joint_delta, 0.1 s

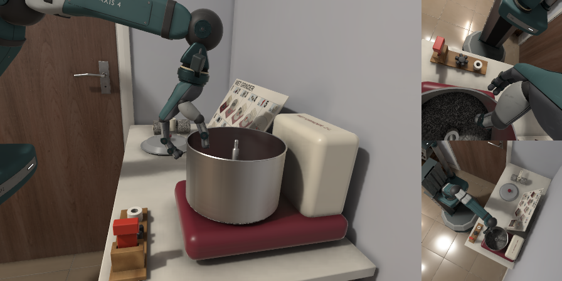R joints 9 32 71 89 -165, 594 -111 950, 37 -22 -90, -83 35 -43, 54, tips 15 12 124, 21 81 126, 4 81 125. Torso joints 477. Base. Camera 556 -629 1149, 15 93 -33, 99 -14 4

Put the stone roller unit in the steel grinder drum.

R498494452554502499t500500500i500500500m500500500 B500500500
